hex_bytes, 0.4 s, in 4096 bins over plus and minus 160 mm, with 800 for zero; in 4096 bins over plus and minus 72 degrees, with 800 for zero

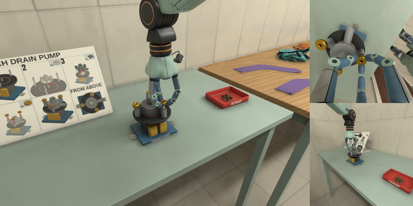R 11 276 478, 1 100 0, 32 -1 -95, 20, tips 0 -18 146, 16 9 146, -14 8 146. Camera 422, -2 51 86, 100 5 0

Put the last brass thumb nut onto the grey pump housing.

80480286B800800815F6E800800800800800800800800800
